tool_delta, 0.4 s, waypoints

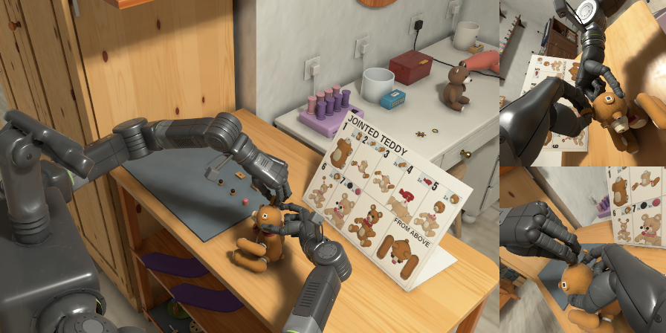R 51 881 944, -86 28 44, 46 1 89, 37, tips 17 12 124, 21 84 126, 6 45 63, -10 43 56, -22 41 51. L 55 840 974, 18 95 24, -87 5 48, 5, tips 16 -36 124, 24 -57 126, 8 -56 125, -10 -43 56, -22 -42 51. Base. Camera 1028, 0 61 80, 100 1 0

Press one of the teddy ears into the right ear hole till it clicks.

R501500500500500500485t506547484i499455486m500499500r500500500l500500500 L500500501500500500504t500502500i499497500m500498500r500500500l501501501 B500500500
